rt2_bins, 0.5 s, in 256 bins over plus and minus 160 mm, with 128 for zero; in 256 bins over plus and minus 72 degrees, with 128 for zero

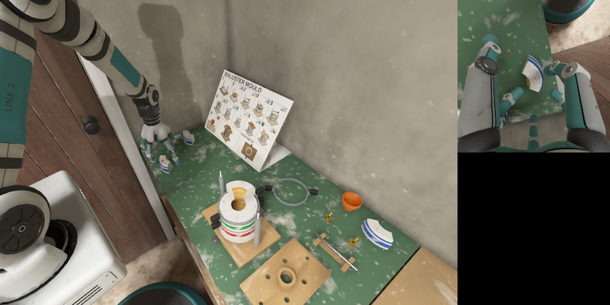R 452 308 78, -4 0 -100, -14 99 1, 133, tips 0 -95 146, 39 -13 147, 23 33 146, -53 72 147, -27 -9 146. Base. Camera 207 -376 645, 50 56 -66, 71 -70 -6

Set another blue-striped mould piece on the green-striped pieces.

0 129 128 112 128 128 128 40 128 128 128 128 128 128 128 128 128 128 128 128 128 128 128 128 128 128
